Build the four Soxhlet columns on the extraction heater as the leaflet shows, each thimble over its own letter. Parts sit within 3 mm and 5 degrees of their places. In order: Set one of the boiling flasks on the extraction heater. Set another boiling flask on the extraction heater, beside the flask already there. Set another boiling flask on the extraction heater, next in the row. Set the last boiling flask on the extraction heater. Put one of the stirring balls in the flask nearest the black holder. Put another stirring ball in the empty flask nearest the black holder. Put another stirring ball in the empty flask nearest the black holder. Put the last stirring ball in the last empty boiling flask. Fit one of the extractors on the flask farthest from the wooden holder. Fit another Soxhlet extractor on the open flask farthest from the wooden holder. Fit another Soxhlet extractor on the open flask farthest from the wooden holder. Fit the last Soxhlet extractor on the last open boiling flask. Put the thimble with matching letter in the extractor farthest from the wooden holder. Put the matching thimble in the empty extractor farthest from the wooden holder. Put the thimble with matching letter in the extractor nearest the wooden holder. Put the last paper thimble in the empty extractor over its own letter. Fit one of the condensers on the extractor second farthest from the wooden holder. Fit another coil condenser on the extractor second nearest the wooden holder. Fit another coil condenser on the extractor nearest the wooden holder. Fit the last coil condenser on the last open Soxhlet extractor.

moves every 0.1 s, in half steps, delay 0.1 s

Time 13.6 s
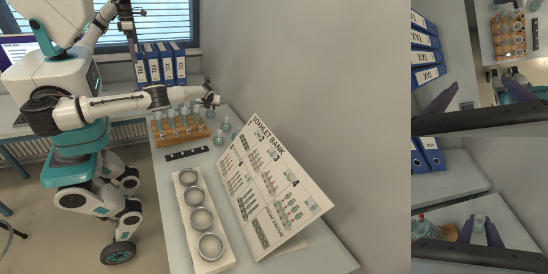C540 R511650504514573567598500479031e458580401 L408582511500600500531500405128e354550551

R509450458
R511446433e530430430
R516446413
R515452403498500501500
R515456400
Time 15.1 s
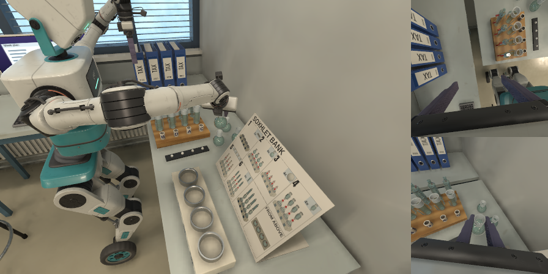C540 R520616432515573567598500479031e460551337 L408582511500600500531500405128e354550551

R503480392
R503484392
R500488392e464528433
R499494391
R498500389
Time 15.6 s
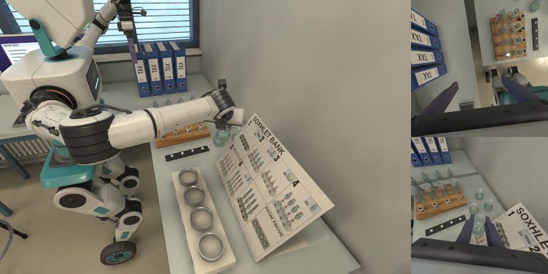C540 R520611402514573567598500479031e450555317 L408582511500600500531500405128e354550551

R495502392
R492506391
R492508391
R490512393
R487514393
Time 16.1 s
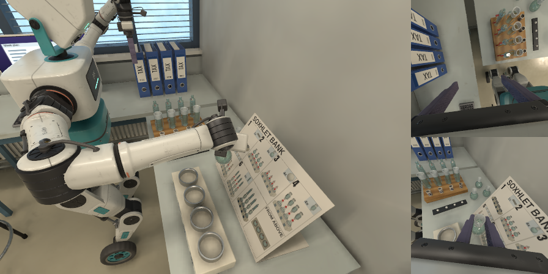C540 R518613373514573567598500479031e439563303 L408582511500600500531500405128e354550551

R485516392
R483518394
R482520395
R483518396
R482518395
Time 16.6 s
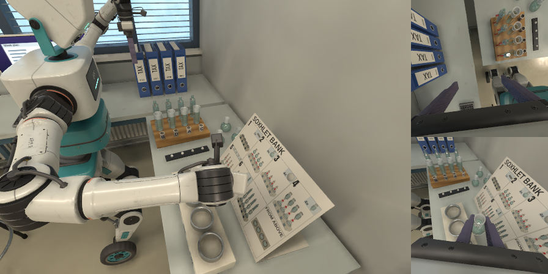C540 R513617343514573567598500479031e429569296 L408582511500600500531500405128e354550551

R482522395
R481524398
R481526403
R482528413
R488530439
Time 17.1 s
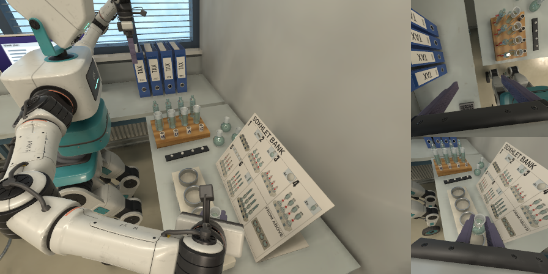C540 R508624316514573567598500479031e426572294 L408582511500600500531500405128e354550551

R494528468
R498518488
hold
hold
hold
hold
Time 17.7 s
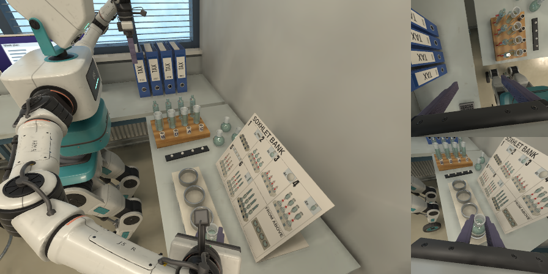C540 R506628309514573567598500479031e428573295 L408582511500600500531500405128e354550551

hold
R500500500
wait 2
R500514500
R501528502
R500534500
R502532499
R500526500
